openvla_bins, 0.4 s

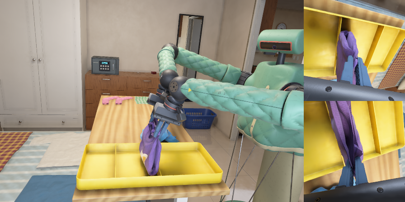R 4 95 950, -36 93 10, -91 -33 -24, 6. L 24 132 821, -39 86 32, -91 -33 -24, 8. Base. Camera 546, 7 -96 -28

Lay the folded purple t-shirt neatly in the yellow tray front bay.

169 141 138 125 122 147 13 169 142 138 124 122 147 15 128 128 128
